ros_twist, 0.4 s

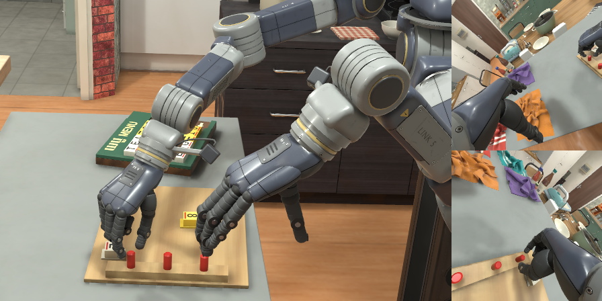R 569 263 60, 1 1 -100, 76 65 1, 13, tips 15 27 124, 15 66 125, 6 44 74, -10 40 66, -21 39 59. L 428 549 248, 0 0 -100, -100 0 0, 96, tips 15 12 123, 21 -106 124, 4 -106 125, -13 -107 122, -28 -104 102. Base. Camera 596 1319 716, -15 -90 -41, -99 14 5

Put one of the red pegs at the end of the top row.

right_twist: {linear: {x: 0.001, y: -0.001, z: -0.028}, angular: {x: 0.00, y: 0.00, z: 0.00}}
right_gripper: {position: 0.004}
right_thumb: {thumb_x: 0.001, thumb_y: 0.016, thumb_z: 0.000}
right_index: {index_x: 0.001, index_y: -0.013, index_z: 0.000}
right_middle: {middle_x: 0.000, middle_y: 0.000, middle_z: 0.000}
right_ring: {ring_x: 0.000, ring_y: 0.000, ring_z: 0.000}
right_little: {little_x: 0.000, little_y: 0.000, little_z: 0.000}
left_twist: {linear: {x: 0.000, y: 0.000, z: 0.000}, angular: {x: 0.00, y: 0.00, z: 0.00}}
left_gripper: {position: 0.096}
left_thumb: {thumb_x: 0.000, thumb_y: 0.000, thumb_z: 0.000}
left_index: {index_x: 0.000, index_y: 0.000, index_z: 0.000}
left_middle: {middle_x: 0.000, middle_y: 0.000, middle_z: 0.000}
left_ring: {ring_x: 0.000, ring_y: 0.000, ring_z: 0.000}
left_little: {little_x: 0.000, little_y: 0.000, little_z: 0.000}
cmd_vel: {linear: {x: 0.000, y: 0.000}, angular: {z: 0.000}}
